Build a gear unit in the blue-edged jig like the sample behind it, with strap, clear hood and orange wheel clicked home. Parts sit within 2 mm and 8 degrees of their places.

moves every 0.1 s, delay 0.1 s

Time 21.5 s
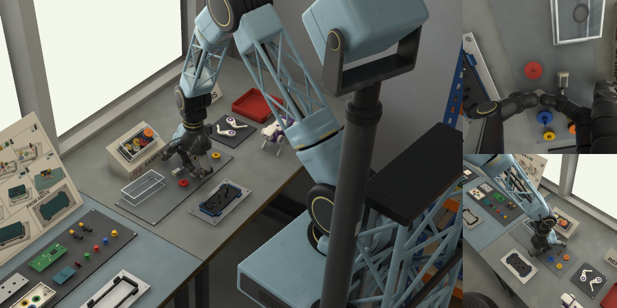C539 R477852667500600499437500578000t500486658i530609669m500509660r470612667e509683616

R505465493500529500500i500501500r500492505
R508466487500538500500t500505497i500502499r500492505
R511474482499541499500r500492505
R513482479499541499500r500492504
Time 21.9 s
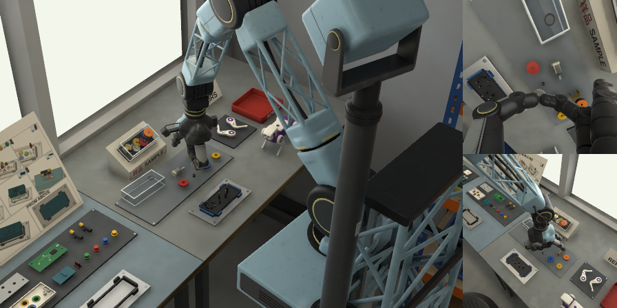C539 R480839664499600500478500597000t500486658i530608670m500509660r470602673e509674602

R514488477500541500500
R515493476500541500500
R515497476499541499500
R515501476499541499500
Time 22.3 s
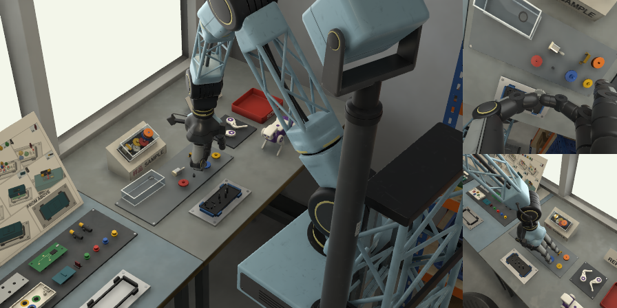C539 R486834654499600500540500592000t500486658i530609670m500509660r470596676e508669591

R515503475499541500500
R516506474499540500500
R516511474499540499500
R514518478500537499500
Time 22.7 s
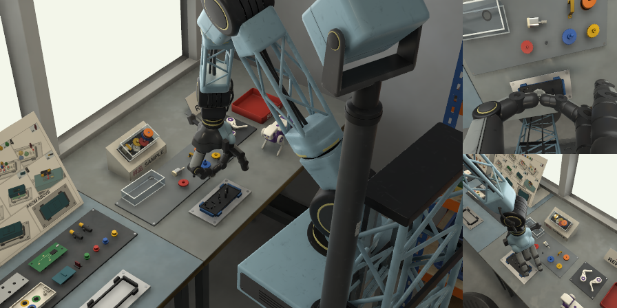C539 R494837641500600500590501544000t500486658i530609670m500509660r470596676e505668583

R510524483500531499500
R507523491500522500500
R503518496500512500500e489511509
R501510498500505500500
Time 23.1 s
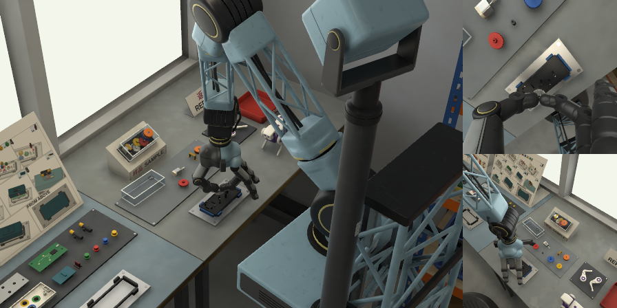C539 R498845637500600500599500511000t500486658i530609670m500509660r470596676e500673586

R500504500
hold
hold
hold
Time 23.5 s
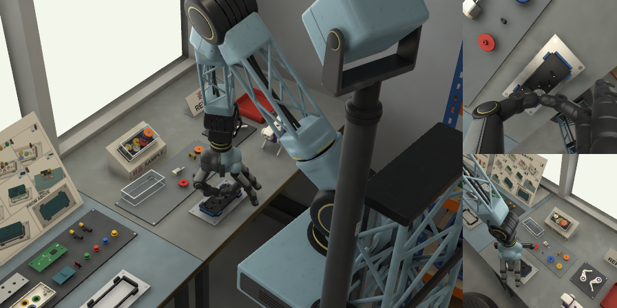C539 R498847637500600500600500509000t500486658i530609670m500509660r470596676e499673587

hold
hold
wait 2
R500500500499500501500
R501501500498500504500e510498511
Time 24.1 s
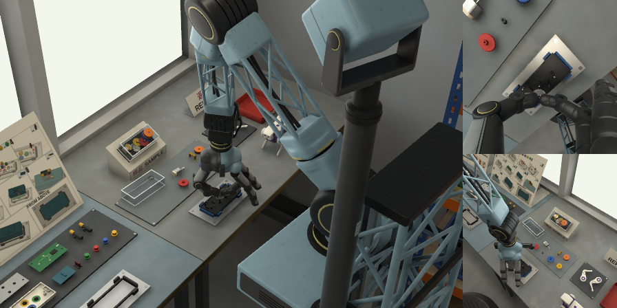C539 R498847637500600500600501509000t500486658i530609670m500509660r470596676e499673587

R502502500498500507500
R502503500
R500503500
R498503499
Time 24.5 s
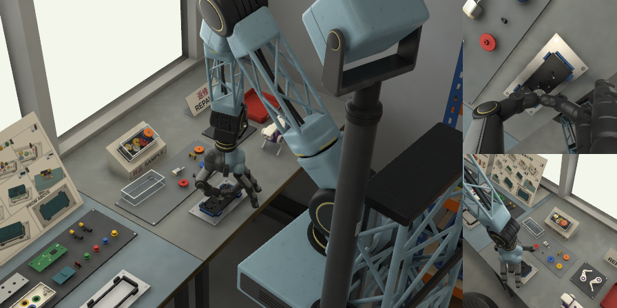C539 R498848637494600498599507509000t500486658i530609670m500509660r470596676e504673593

hold
R502501501
R501502500
hold
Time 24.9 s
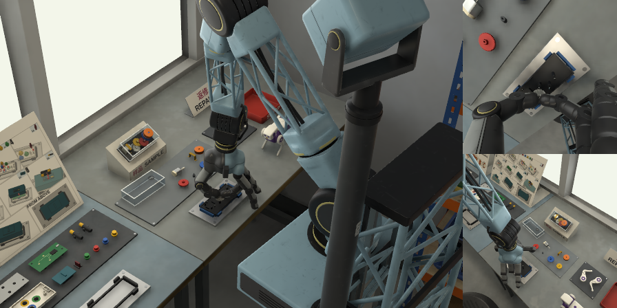C539 R498849637493600498599507509000t500486658i530609670m500509660r470596676e504673594

R500500500
hold
hold
hold
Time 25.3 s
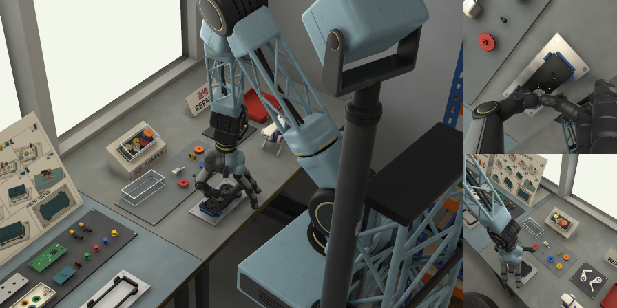C539 R498849637493600498599507509000t500486658i530609670m500509660r470596676e504673594

hold
hold
hold
R500500499
hold
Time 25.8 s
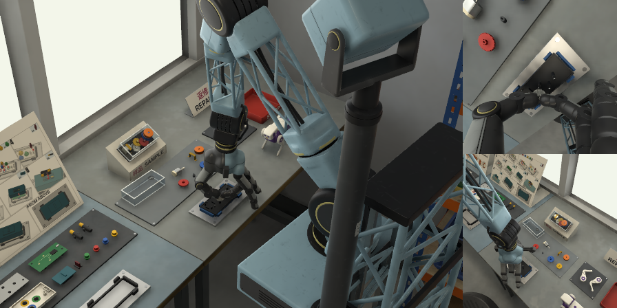C539 R498849637493600498599507509000t500486658i530609670m500509660r470596676e504673594

R500501499
R500501500
R500502500
hold
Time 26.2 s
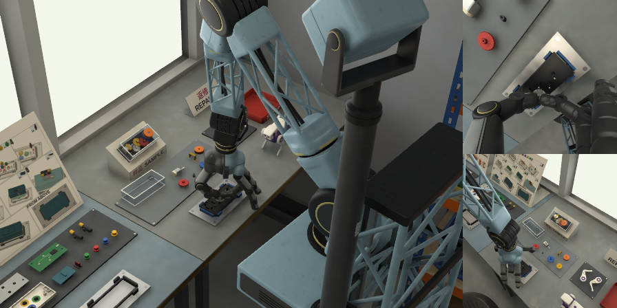C539 R498849636494600498599507509000t500486658i530609670m500509660r470596676e504673594

R500503500
R500504500
R500504500
R500503500
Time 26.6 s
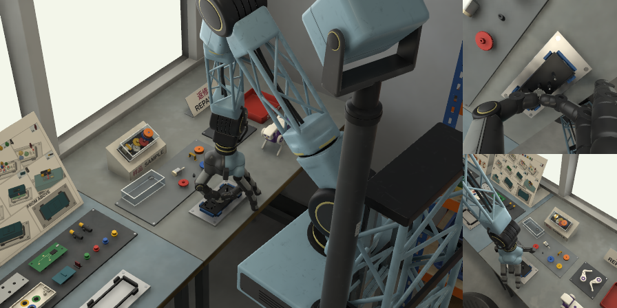C539 R498851636494600497599507509000t500486658i530609670m500509660r470596676e504674595

R500502500
hold
hold
R500500500i500499500m500493496r500499500
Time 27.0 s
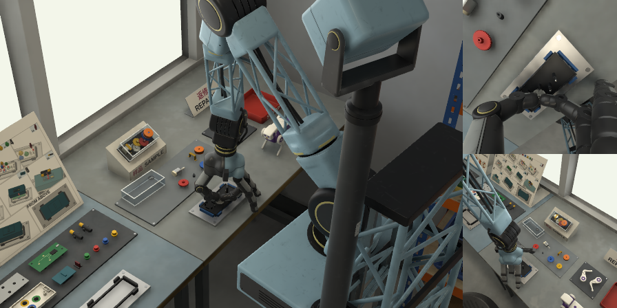C539 R498852636494600497599507509000t500486658i530609670m500509660r470596676e504674596

R500501500t500502499m500497499
Rt500499500i500501500m500501500r500501500
R500499500i500501500r500501500
Rt500499500i500499501
Rt500498500i500500501m500502500
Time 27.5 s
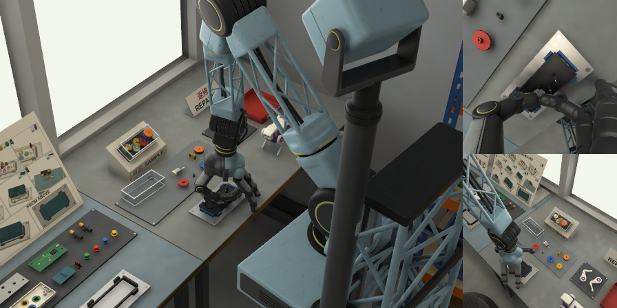C539 R498851636493600497599507509001t500485658i530608670m500510660r470596676e504674596

Rt500495500i500508494m500506500r500514492
Ri500510493m500507500r500518489
Rt500497500i500511492r500519488
Ri500508494r500516488
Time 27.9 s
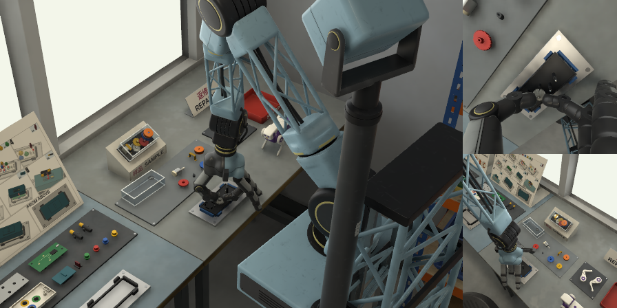C539 R498852636493600497599507509012t500481658i530617664m500517660r470614665e504674596

R500499501i500505495r500510492
R500492501t500496500i500506494m500504500r500508494
R498485502500502500500t500495500m500505500r500504497
R489480510500508499500i500505496m500504500r500503498
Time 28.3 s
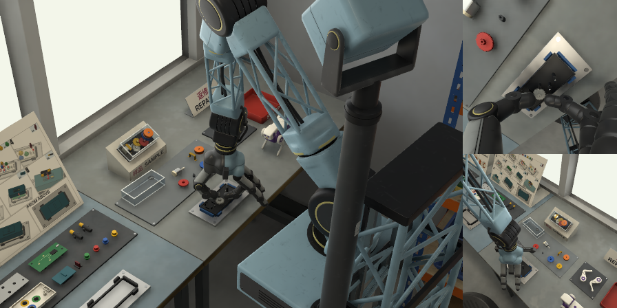C539 R498848637493600498599507508017t500479657i530622658m500520660r470624658e504673593

R478480521500515499500
R469486530500521498500
R466492534500525498500
R464498535500527497500
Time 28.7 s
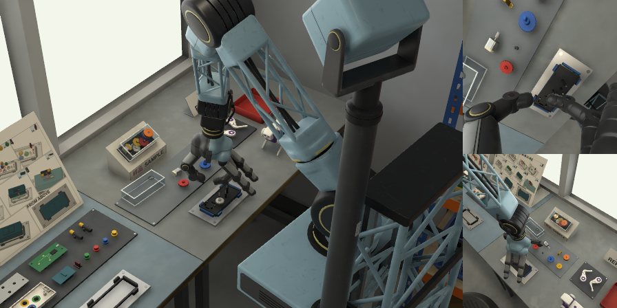C539 R484841650496600500596504473022t500476657i530625657m500522660r470625657e493677584

R464500535500528497500
R465502535500527498500
R467504533500524499500
R473508528500518499500
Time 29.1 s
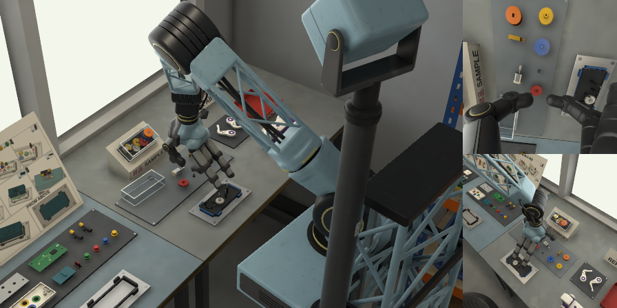C539 R469843664500600500579500439022t500476657i530625657m500522660r470625657e477691581

R479510521500512500500e481527506
R488510513500507500500e488518505
R495509505500504501500e495509505
R499506502501501501500e499503503
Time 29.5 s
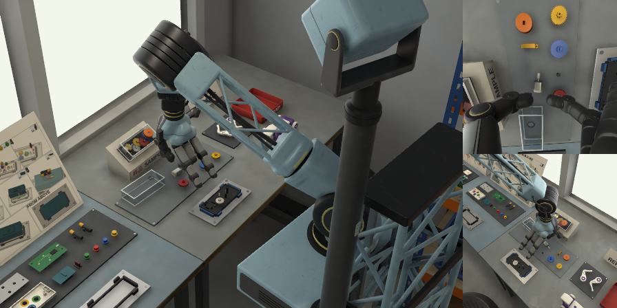C539 R464847669500600499572499431022t500476657i530625657m500522660r470625657e471700584

hold
hold
hold
hold
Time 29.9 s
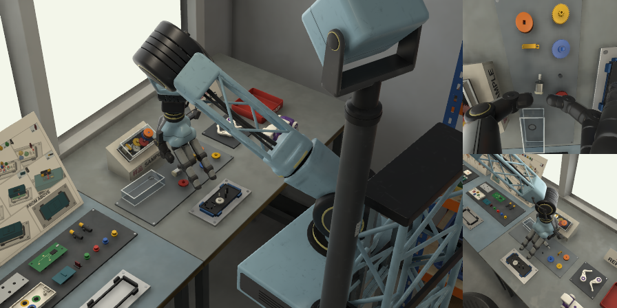C539 R464847669500600500573500431022t500476657i530625657m500522660r470625657e471700584

R500506500
R500512500
R500515501
R501514501
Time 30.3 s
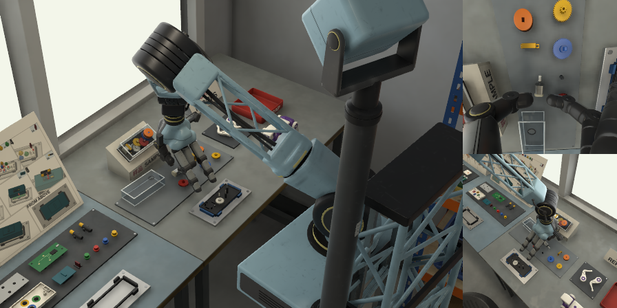C539 R464852669500600500573500432022t500476657i530625657m500522660r470625657e470703585

R501511500
R500508500
hold
hold
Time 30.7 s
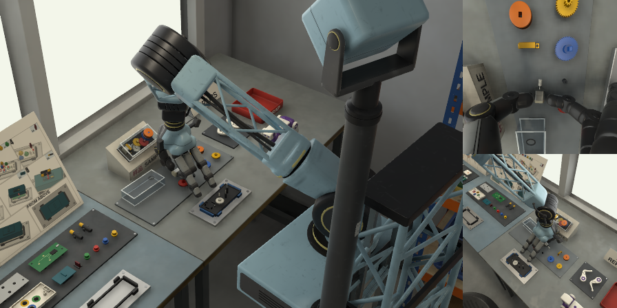C539 R464855669500600500573500431022t500476657i530625657m500522660r470625657e469705587

hold
Rt500503501m500498500
Rt500506501m500495500
Rt500506500m500495500
Rm500495500
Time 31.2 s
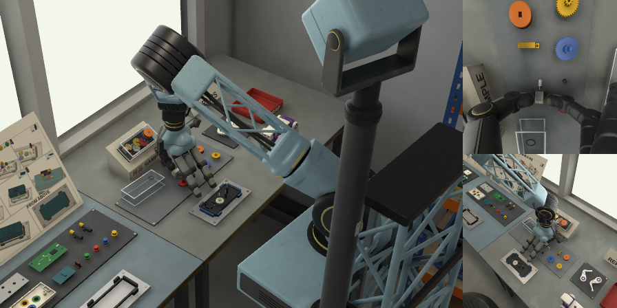C539 R464855669500600500573500431013t500481658i530625657m500517660r470625657e469705587

Rt500503500m500495500
Rt500499499m500498499
Rt500501498i500497503m500495497r500498502
Rt500503497i500493506m500492495r500494506
Rt500505497i500493506m500491495r500492507
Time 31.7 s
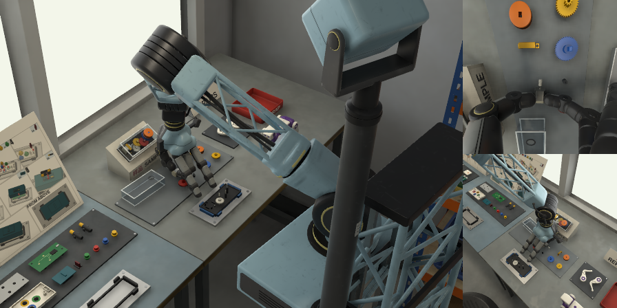C539 R464855669500600500573500431012t500480658i530624658m500516660r470624658e469705587

Rt500506497i500492506r500492506
Ri500492506m500491496r500492506
Rt500507497i500492506r500492506
Ri500492505r500492505
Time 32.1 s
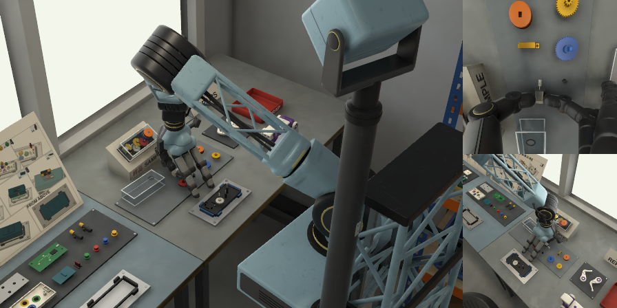C539 R464855669500600500573500431012t500481658i530613667m500516660r470613666e469705587

R500499500i500492505m500490495r500492505
R501492500i500492505r500493504
R502483498i500492505r500492504
R507473490500499500500
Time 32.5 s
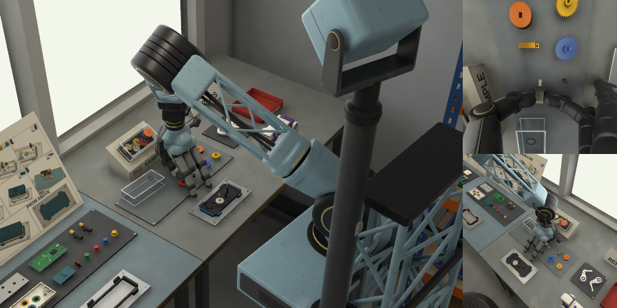C539 R464853669500600500573500432012t500481658i530605672m500516660r470605671e471702586

R513469480500497501500r500494503
R521474469501496501500r500494503
R527483462501495500500
R529493459501495500500
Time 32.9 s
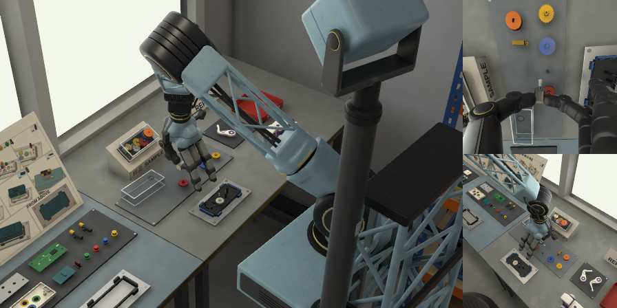C539 R471841659498600501576502435012t500481658i530600675m500516660r470597675e479687577

R529499458500495500500e519475484
R529502458500495500500e518479488
R527506460500496500500e518481493
R523511468500497500500e513489500
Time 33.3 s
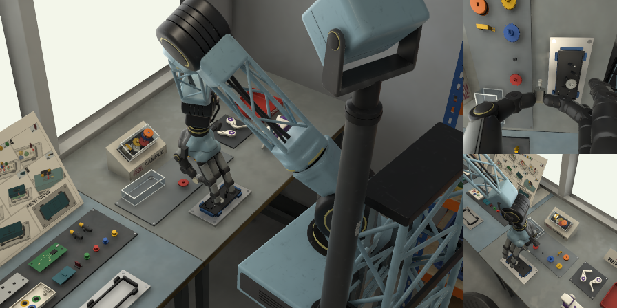C539 R484841641497600502581504441012t500481658i530600675m500516660r470595676e489677572

R517514477500498500500e507496506
R509514487e501501509
R504512495e497505509
R501507499e497505505
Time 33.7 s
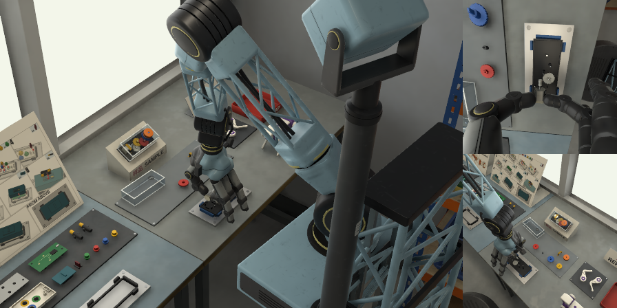C539 R491847633497600503582504443012t500481658i530600675m500516660r470595676e490676576

Re499502501
hold
hold
hold
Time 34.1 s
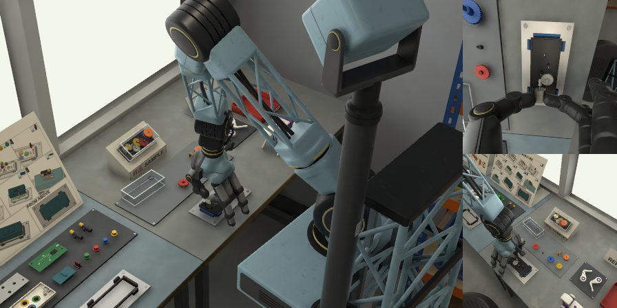C539 R491848633497600502582504443012t500481658i530600675m500516660r470595676e490677576

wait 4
R499501500
R499502501
R499503501
R500504500
